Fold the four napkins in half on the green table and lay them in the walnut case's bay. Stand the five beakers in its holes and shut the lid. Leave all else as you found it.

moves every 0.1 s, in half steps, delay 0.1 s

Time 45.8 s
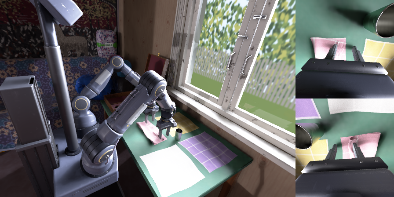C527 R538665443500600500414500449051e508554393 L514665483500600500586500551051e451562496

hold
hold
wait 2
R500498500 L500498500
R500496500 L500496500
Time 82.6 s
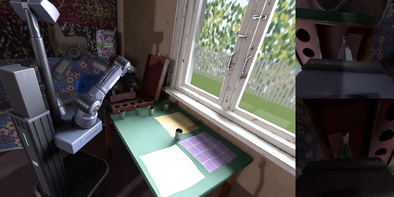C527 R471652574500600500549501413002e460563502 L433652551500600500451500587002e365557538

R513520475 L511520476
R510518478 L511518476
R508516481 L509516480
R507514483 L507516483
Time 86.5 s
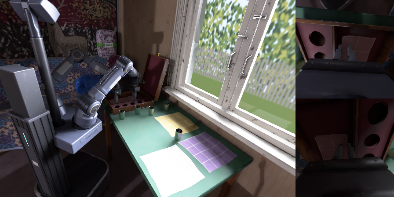C527 R478657562500600500550501413018e464561494 L440657540500600500450500587018e372560533

R498492499 L497492498
hold
hold
hold
R498494499 L498494499
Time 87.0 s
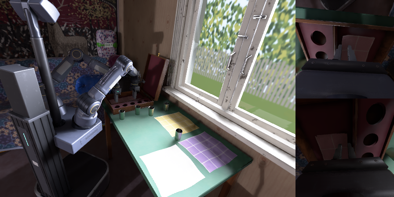C527 R478655562500600500550501413018e464560494 L440655540500600500451500587018e371559533

R498484499e498486503 L498484499e498490506
R498470499e497472505 L498470499e500476507
R496456499e498460503 L497458501e499462504
R497446498e500456500 L497448501e497454501
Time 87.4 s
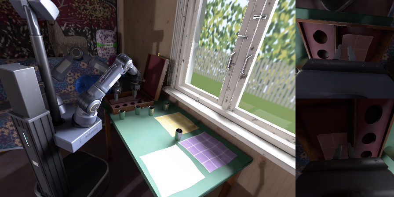C527 R478651562500600500550500413018e463557494 L440651540500600500451500587018e371557533

R498442499e500454500 L498444499e498452499
R498448499e500456500 L498448499e500454500
R498456499e501460503 L498456499e502458501
R498458499e501460503 L497458501e501458503
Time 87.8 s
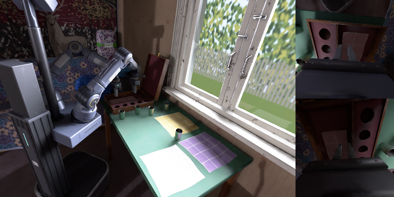C527 R478641562500600500550501413018e463547493 L440641540500600500451500587018e371547533

R498454499e501458503 L497454501e499456502
R496454499e501458503 L497454498e501456503
R496452499e501458503 L497454498e502456501
R498454499e501458503 L498454499e502456501
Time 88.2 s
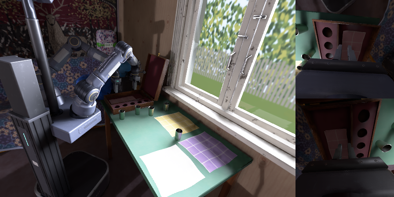C527 R478630562499600500550501413018e463536493 L440630540500600500451500587018e371535533

R498456499e501458503 L497456501e502458501
R498462499e501460506 L498462499e503460502
R497474498e503470507 L497476498e505470503
Re502488504
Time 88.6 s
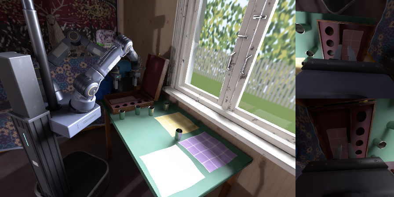C527 R478623562500600500550500413018e463529494 L440623540500600500451500587018e371529533

L497498501
L497498501
R497494501
hold
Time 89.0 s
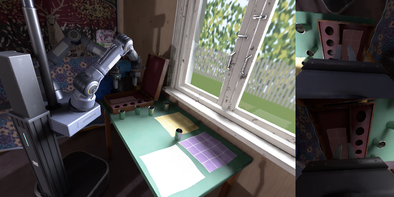C527 R478623562499600500550500413018e464527494 L440623540500600500451500587018e371527533

B500499498
B499493489
B497482474
B494471458
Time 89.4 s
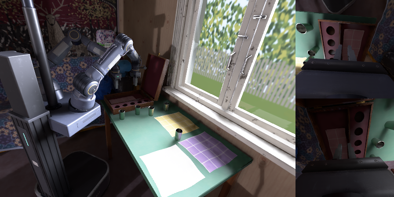C527 R481623559500600500548500412018e465527492 L442623538500600500452500588018e373527533

B491462445
B489455434
B489451428
B489451426
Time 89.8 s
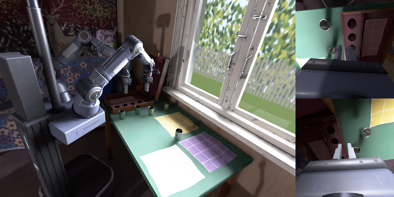C527 R514623522500600500531500405018e485527458 L472623508500600500470500595018e403527516

B489455432
B491460440
B493467450
B495477465
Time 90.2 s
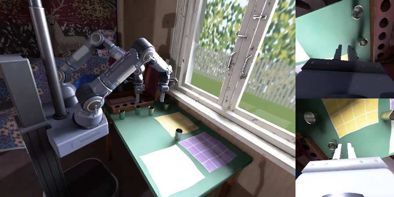C527 R535623487500600501515501401018e495527432 L491623480500600500486500599018e423527501

B497488481
B501492491
B506484488
B511469477
